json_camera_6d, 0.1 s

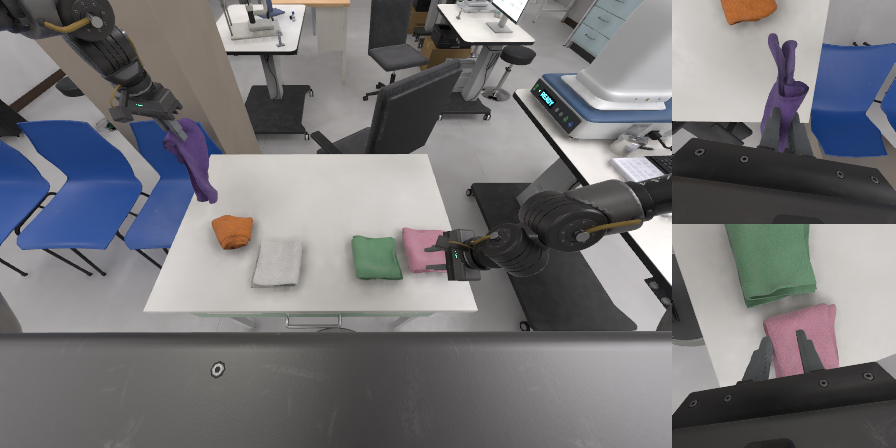R 251 91 591, -31 21 93, 0 -97 22, 34. L -417 -235 590, 1 41 91, -98 -19 10, 12. Base. Camera 1431, 0 -53 -85
{"right": {"position": [0.251, 0.091, 0.591], "rotation": [-0.952, -0.067, -0.299, -0.002, -0.974, 0.225], "gripper": 0.034}, "left": {"position": [-0.417, -0.235, 0.590], "rotation": [-0.218, 0.892, -0.396, -0.976, -0.193, 0.102], "gripper": 0.012}, "base": [0.000, 0.000, 0.000]}

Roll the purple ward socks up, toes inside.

{"right": {"position": [0.250, 0.091, 0.591], "rotation": [-0.952, -0.068, -0.299, -0.002, -0.974, 0.225], "gripper": 0.034}, "left": {"position": [-0.438, -0.225, 0.602], "rotation": [-0.238, 0.886, -0.399, -0.971, -0.221, 0.089], "gripper": 0.006}, "base": [0.000, 0.000, 0.000]}
